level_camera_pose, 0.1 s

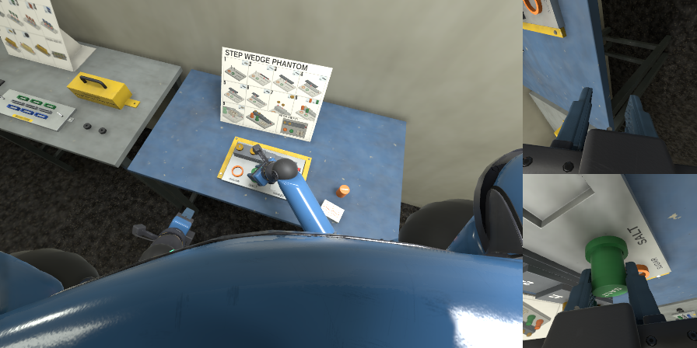R -25 765 349, -42 83 36, -65 0 -76, 36. L -242 694 155, -7 79 60, -51 49 -70, 40. Base. Head -7 66. Camera 821, 0 91 41, 100 0 0
R494691337458583536435500424036 L439674289493579560449549430040 B500500500 E500500

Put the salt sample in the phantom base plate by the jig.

R494691337458583536435500424047 E499500
